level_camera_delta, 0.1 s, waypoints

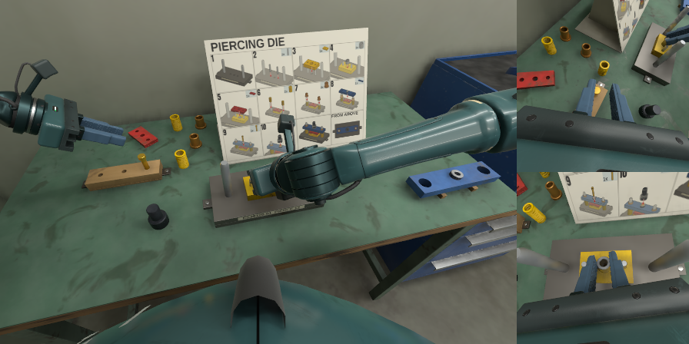R 16 382 349, -27 72 64, 92 -1 39, 21. L -301 315 399, 66 64 39, 50 0 -86, 24. Base. Head 0 47. Camera 1306, 0 73 68, 100 0 0

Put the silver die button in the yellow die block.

R499502500500500500479 L500499500500499500500 B500500500 E501497
